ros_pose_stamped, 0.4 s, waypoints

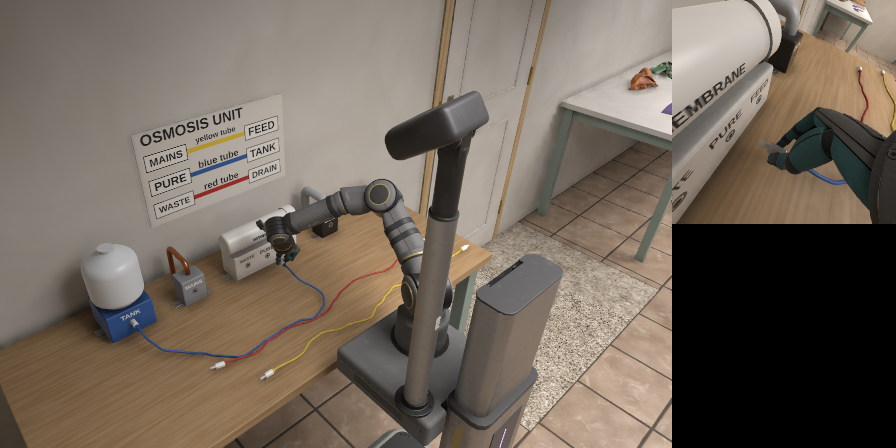R 567 65 56, 38 21 -90, -6 -97 -25, 3, tips 14 28 105, 13 50 105, 6 38 53. Base. Camera -493 802 1074, 61 -56 -56, -66 -75 2
pose: {position: {x: 0.5670, y: 0.0646, z: 0.0558}, orientation: {x: -0.973, y: 0.054, z: -0.191, w: 0.118}}
gripper: {position: 0.0030}
thumb: {thumb_x: 0.0138, thumb_y: 0.0285, thumb_z: 0.1046}
index: {index_x: 0.0131, index_y: 0.0502, index_z: 0.1051}
middle: {middle_x: 0.0057, middle_y: 0.0380, middle_z: 0.0528}
base: {forward: 0.0000, left: 0.0000, turn_left: 0.000}

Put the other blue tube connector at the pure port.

pose: {position: {x: 0.5857, y: 0.0712, z: 0.0499}, orientation: {x: -0.972, y: 0.024, z: -0.191, w: 0.132}}
gripper: {position: 0.0000}
thumb: {thumb_x: 0.0169, thumb_y: 0.0508, thumb_z: 0.0955}
index: {index_x: 0.0171, index_y: 0.0291, index_z: 0.0960}
middle: {middle_x: 0.0057, middle_y: 0.0381, middle_z: 0.0530}
base: {forward: 0.0001, left: -0.0002, turn_left: 0.000}
